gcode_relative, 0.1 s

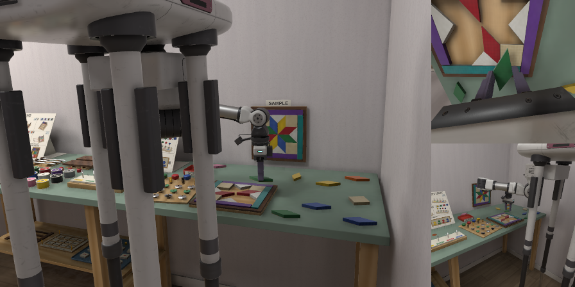R 599 -168 81, -1 -1 -100, 97 23 -1, 37. Base. Camera -609 -487 479, 90 37 -21, 37 -93 -4

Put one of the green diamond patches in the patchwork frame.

G91 G1 X-4.0 Y21.8 Z0.0 A-0.2 B-0.2 C-2.2 S32.6
